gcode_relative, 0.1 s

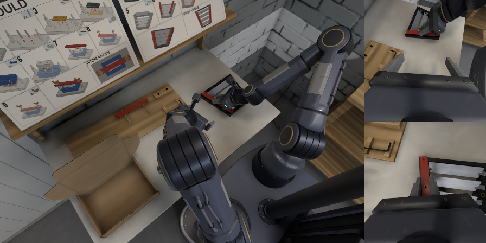R 445 -257 860, 65 9 -76, 13 -99 0, 21. L 399 -74 977, 9 -70 -71, -99 -12 0, 110. Base. Camera 146 322 1755, 32 -36 -88, -70 -71 4

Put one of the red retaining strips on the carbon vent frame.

T1 G91 G1 X0.0 Y-0.1 Z-1.5 A0.0 B0.0 C0.0 S0.0
